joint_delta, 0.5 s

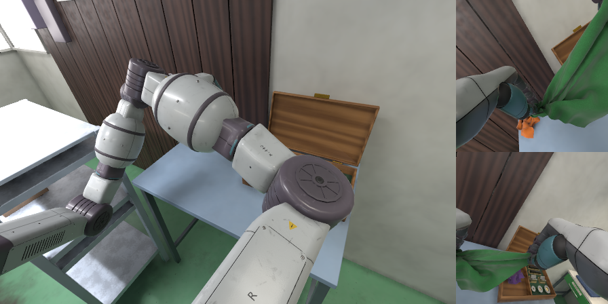R joints 111 12 -74 96 24 -110 82, 809 98 1238, 40 -14 -91, 85 -31 42, 0, tips 20 51 153, 30 63 155, 7 64 153. L joints 67 20 -4 98 27 -80 0, 891 284 1126, 37 -7 -93, -91 16 -38, 0, tips 21 -48 153, 30 -65 156, 5 -63 154. Torso joints 474. Base. Camera 289 -304 1554, 65 45 -61, 52 -85 -8

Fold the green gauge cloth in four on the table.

Rt506535483i498475488m500490496 L500500500500500500500559t501531499i499469498m500466500 B500500500
